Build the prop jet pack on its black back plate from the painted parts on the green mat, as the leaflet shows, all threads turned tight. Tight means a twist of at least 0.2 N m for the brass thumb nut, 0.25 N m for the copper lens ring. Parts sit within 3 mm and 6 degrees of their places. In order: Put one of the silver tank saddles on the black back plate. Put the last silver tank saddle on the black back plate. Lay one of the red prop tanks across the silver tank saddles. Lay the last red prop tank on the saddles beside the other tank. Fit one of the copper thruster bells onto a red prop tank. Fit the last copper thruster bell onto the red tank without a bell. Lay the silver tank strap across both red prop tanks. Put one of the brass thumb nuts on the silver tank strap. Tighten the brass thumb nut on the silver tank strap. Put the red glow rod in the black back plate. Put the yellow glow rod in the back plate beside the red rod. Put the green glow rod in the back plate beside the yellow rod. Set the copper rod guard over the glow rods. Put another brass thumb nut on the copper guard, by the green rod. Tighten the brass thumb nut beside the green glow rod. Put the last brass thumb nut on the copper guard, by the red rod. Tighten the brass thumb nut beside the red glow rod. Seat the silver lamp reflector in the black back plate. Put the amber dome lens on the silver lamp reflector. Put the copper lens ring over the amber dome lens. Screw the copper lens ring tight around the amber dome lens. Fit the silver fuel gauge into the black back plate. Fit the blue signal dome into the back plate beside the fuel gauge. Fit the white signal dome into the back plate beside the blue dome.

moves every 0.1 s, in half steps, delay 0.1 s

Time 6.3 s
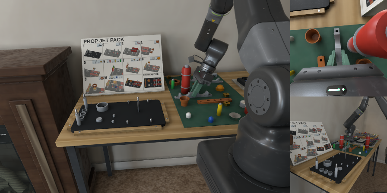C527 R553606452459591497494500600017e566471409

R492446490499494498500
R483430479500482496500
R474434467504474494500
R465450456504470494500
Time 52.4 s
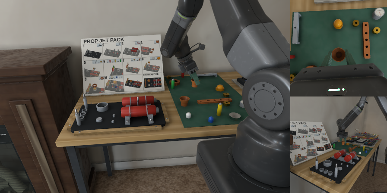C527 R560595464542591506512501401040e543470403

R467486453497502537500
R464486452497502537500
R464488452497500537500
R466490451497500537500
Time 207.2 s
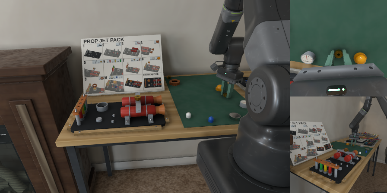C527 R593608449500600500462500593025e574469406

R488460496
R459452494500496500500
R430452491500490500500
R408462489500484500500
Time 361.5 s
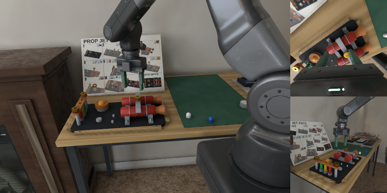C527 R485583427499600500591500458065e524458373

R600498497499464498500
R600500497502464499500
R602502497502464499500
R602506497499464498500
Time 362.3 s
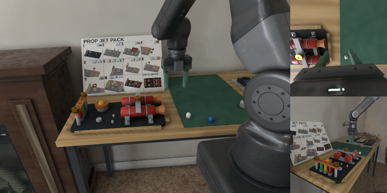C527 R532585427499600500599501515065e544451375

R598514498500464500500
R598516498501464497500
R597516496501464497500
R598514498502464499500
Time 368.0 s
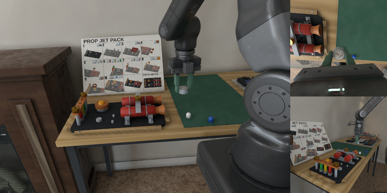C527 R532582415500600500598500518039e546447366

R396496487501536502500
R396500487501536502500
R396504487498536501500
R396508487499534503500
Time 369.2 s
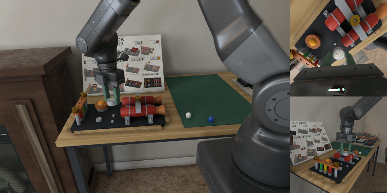C527 R464588406501600500581499442039e510462363

R446552493501512502500
R473548496
R492532497500502500500
R501514497
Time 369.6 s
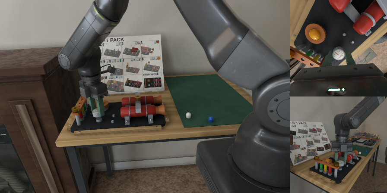C527 R451599404500600500575499434039e499472364

R502502499
hold
hold
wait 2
R506498500
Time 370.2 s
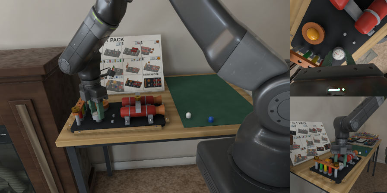C527 R451601404501600500575499433039e497473365

hold
hold
hold
R502504499
R502512499
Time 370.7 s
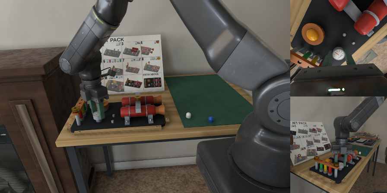C527 R451601404501600500575499433039e498473365

R502516499
R502516499
R502516499
R502516499
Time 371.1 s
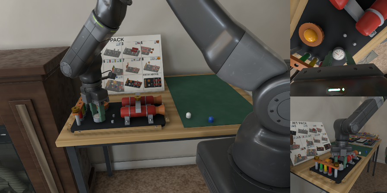C527 R451605405501600500575499433039e496475366

R502518499
R502524499
hold
hold
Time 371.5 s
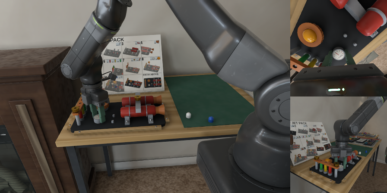C527 R451605405500600500575500433039e496476366

R502510499
R502498499
R502496499
hold
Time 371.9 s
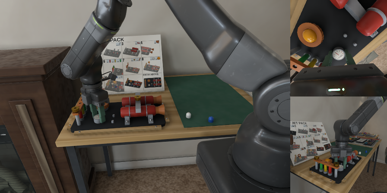C527 R451605405500600500575500433039e496475366

hold
R502496499500500500510
R502496499500500500508
hold
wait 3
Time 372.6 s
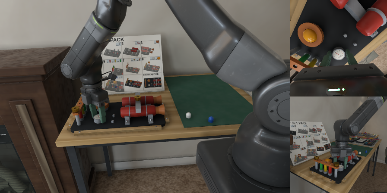C527 R451605405500600500575500433047e496475366

R506486498
R510462498
R533448496
R567446495
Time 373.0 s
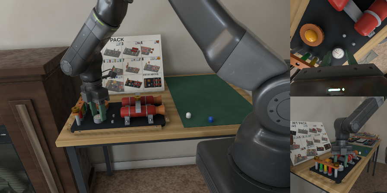C527 R452601405500600500575500433047e498472365

R592454494500498500500
R603462494
R605468493500498500500
R607472493
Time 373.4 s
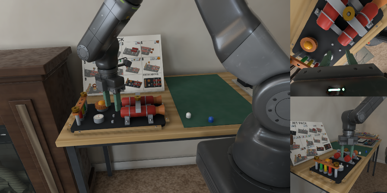C527 R470591404500600500575500434047e512461363

R609476492500498500500
R609482492
R611488493499498498500
R611494493
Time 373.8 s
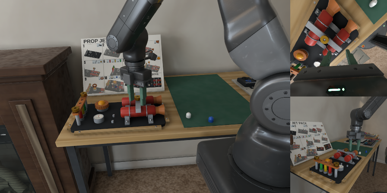C527 R493586403499600500576501435047e527452361

R609500494500498500500
R609506494500496500500
R609512494
R609518492
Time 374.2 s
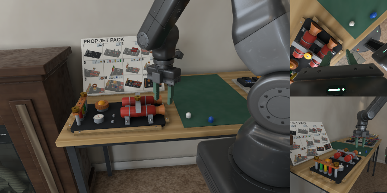C527 R517586401499600500577500437047e538447360

R607524493501498497500
R607526495
R603530494
R598532494500498500500
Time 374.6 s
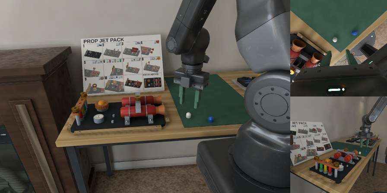C527 R541591400500600500578500438047e546447366

R582534496
R557536497
R531528497
R513512499
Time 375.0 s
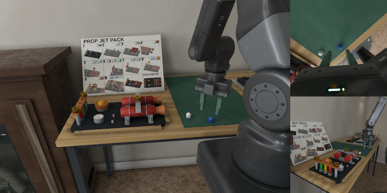C527 R559599399499600500579501439047e551450377

hold
hold
hold
hold
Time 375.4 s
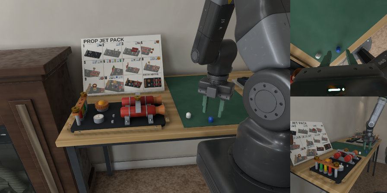C527 R560600399499600500579500438047e551452380

R497500499
R497502499
hold
R500500500
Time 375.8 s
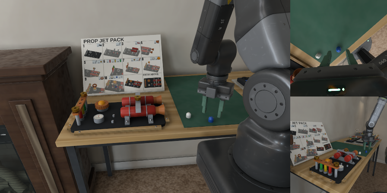C527 R560601399500600500579500439047e550452380

hold
hold
R502518499
R502534499
R500534500
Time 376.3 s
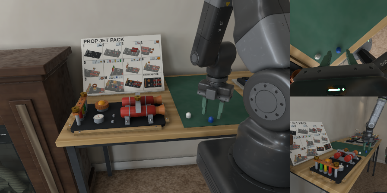C527 R560602399500600500579500438047e550453382

R500524500
R501512497
R501504497
hold
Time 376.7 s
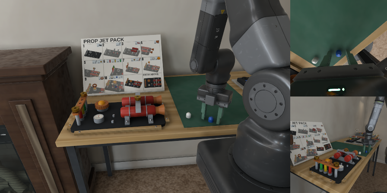C527 R560608399500600500579500438047e547458389

hold
R500498500500500500460
R500498500500500500460
R500500500502500499460
hold
R501500497500500500468
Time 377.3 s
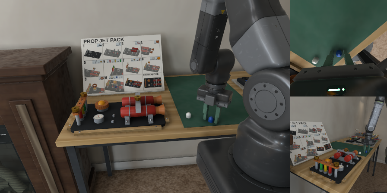C527 R560608400500600500579500438021e546458389

hold
R499496498
R492480497
R483464494
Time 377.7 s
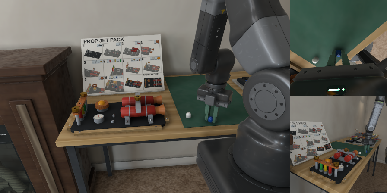C527 R560607400500600500579500438017e546458389

R453462488500498500500
R420470482498496501500
R401482477498494501500
R396488476501494502500
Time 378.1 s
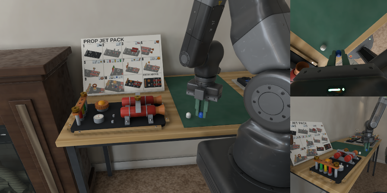C527 R547600397500600500580500440017e543452376

R394492477501494502500
R394496477498492501500
R392498478498492501500
R393498479501494502500
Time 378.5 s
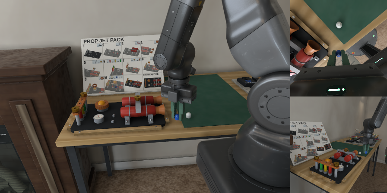C527 R524599391501600500583499445017e531451366

R394496486501494502500
R391496491499494503500
R392496499498492501500
R393496507500492500500
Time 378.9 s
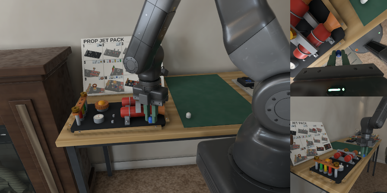C527 R500598388500600500586500449017e521454359

R397496521501494502500
R402498534501494502500
R410502544500494500500
R419506547500496500500
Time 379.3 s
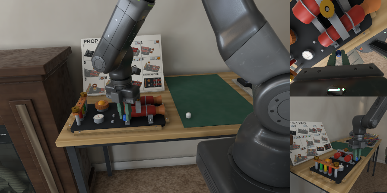C527 R477597394501600500588500453017e512459359

R443516535
R467522519501498502500
R486514508
R497504503
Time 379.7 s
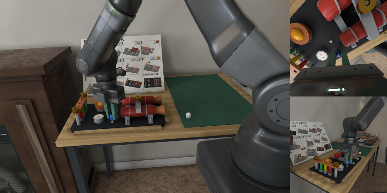C527 R465601400501600500589499455017e504466363

hold
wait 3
R504498499
hold
R504498499
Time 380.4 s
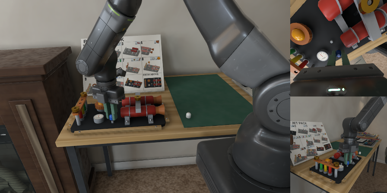C527 R465601400500600500589500455017e504467363

hold
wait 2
R502506499
R502514499498500501500
R502516499
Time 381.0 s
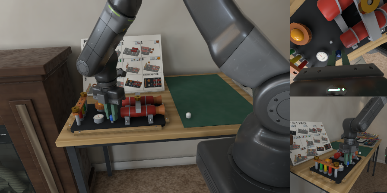C527 R465603400500600500589500455017e504467363

R502516499
R502514499
R502512499
R502514499
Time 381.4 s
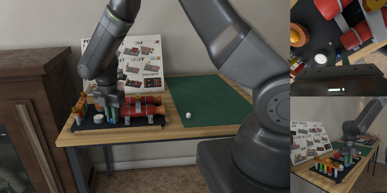C527 R465605400500600499589500455017e502469365

R502518499
hold
hold
R502506499
R502498499
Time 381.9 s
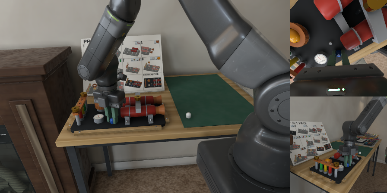C527 R465606400500600500589500455017e501470365

R502496499
hold
hold
R502496499500500500515
hold
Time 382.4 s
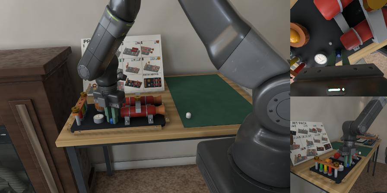C527 R465606400500600500589500455017e502469365

hold
hold
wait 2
R502486499
R504462499
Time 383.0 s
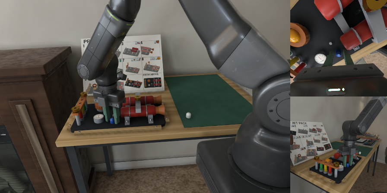C527 R465605400500600500589500455032e502469365

R517438500
R542426503500504500500
R564426505500506500500
R580432507500506500500
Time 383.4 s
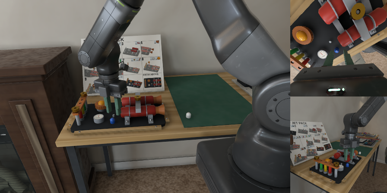C527 R468596401500600500589500455032e510461362

R593450507500508500500
R600472508500508500500
R604492509499508498500
R607506510501508497500
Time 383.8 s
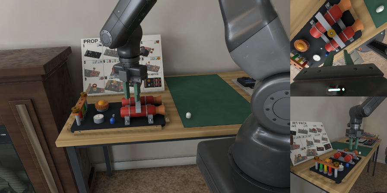C527 R489583403499600500586501449032e527451359

R605516511502508499500
R604524509500508500500
R602530508500508500500
R600534508501508497500
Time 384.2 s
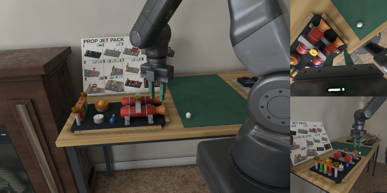C527 R509585405500600500583500444032e535449362

R598538509501506497500
R594540509500506500500
R578540506500506500500
R552536506
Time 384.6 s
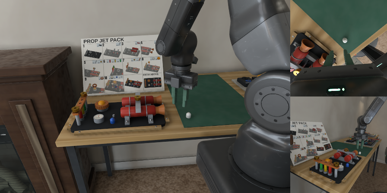C527 R531593407500600500580500440032e540451372

R527526502
R511512500
hold
hold
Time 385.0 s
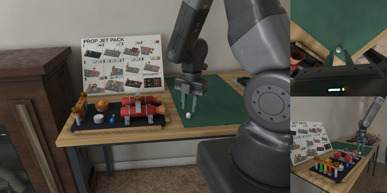C527 R540600408500600500579500438032e540454379

hold
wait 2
R497500499
hold
hold
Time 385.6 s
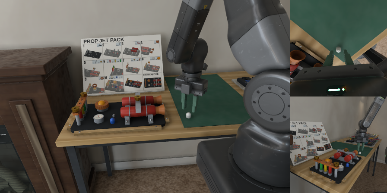C527 R540600408500600500579500438032e540454379

hold
R502518499
R502536499
R502536499
